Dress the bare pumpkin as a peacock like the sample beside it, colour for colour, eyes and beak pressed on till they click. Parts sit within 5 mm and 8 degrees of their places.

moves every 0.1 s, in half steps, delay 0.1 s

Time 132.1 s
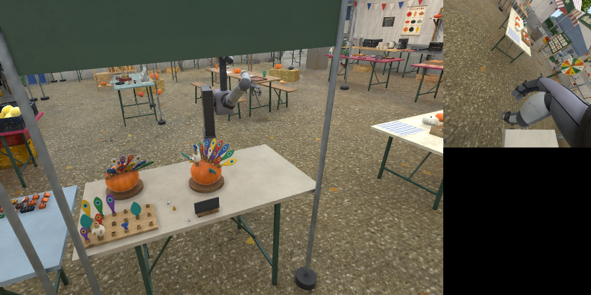C525 R565643806500600500599500483035t512515605i519563605m505563605r491534555e537602736

B442478492
B441477492
B439477492
B437477491
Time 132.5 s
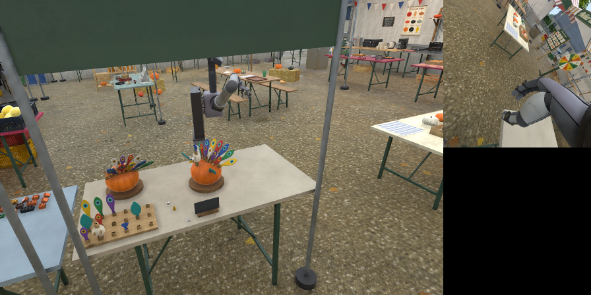C525 R541643791500600500598500481035t512515605i519563605m505563605r491534555e512602722

B435476491
B434475491
B432474490
B431474490
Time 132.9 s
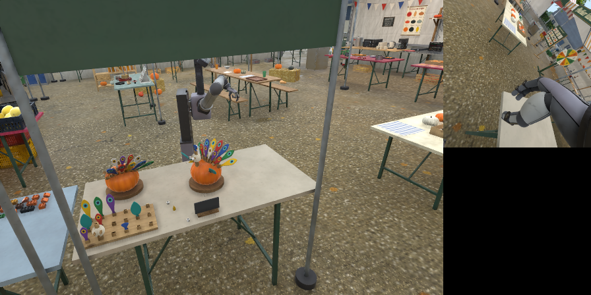C525 R514643776500600500598500478035t512515605i519563605m505563605r491534555e483602708

B430474490
B430474491
B429473490
B428473490
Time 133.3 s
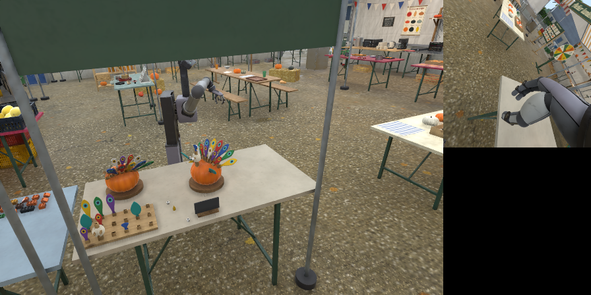C525 R484643760500600500597500475035t512515605i519563605m505563605r491534555e452602693

B428472490
B428472490
B428473490
B427473490
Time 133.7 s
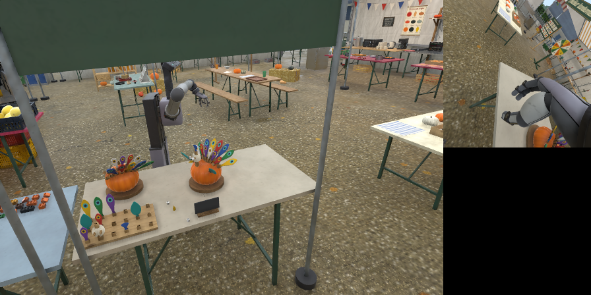C525 R449643742500600500596500472035t512515605i519563605m505563605r491534555e410602675

B427473490
B428473490
B429473490
B429473490
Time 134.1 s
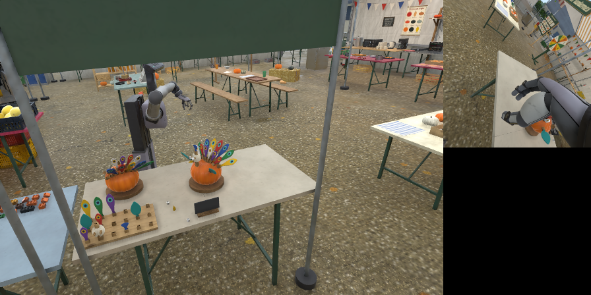C525 R417643728500600500595500469035t512515605i519563605m505563605r491534555e376602662

B430473490
B431474491
B432474491
B433475491
